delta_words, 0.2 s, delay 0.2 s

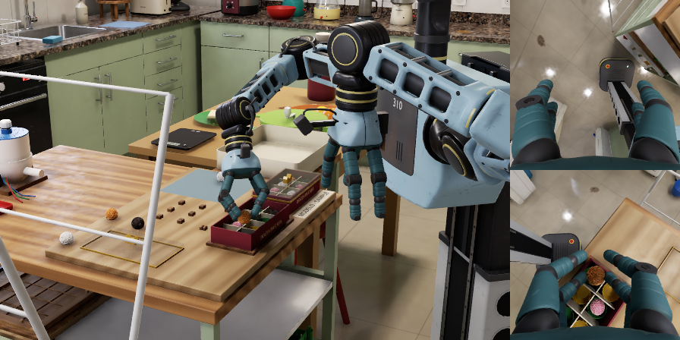R -19 601 1443, 11 82 -56, -98 -1 -19, 22, tips 18 -18 131, 19 19 131, -19 21 131, -19 -19 132. L 146 395 1020, 0 100 0, -23 0 97, 112, tips 19 66 131, 19 -66 131, -19 -66 131, -19 66 131. Base. Camera 708, 0 33 94, 100 0 0

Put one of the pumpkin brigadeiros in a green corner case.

R right 5 down 3 away 5 ccw 7 tipright 1 close 1t500500500i500500500m500490497r500510497 L near 1 tipaway 0 B500500500
